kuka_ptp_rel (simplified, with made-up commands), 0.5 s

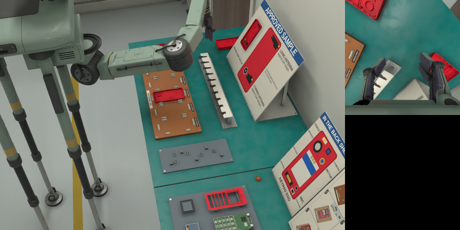R joints 25 102 -80 92 -77 99 -57, 717 197 67, 0 -1 -100, 81 58 -1, 82. Torso joints 550. Base. Camera 366 -1396 1203, 9 71 -70, 98 -17 -5

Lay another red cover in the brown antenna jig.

PTP_REL {A1 -7.81, A2 -1.17, A3 -1.57, A4 -14.30, A5 -3.25, A6 0.77, A7 -27.91}
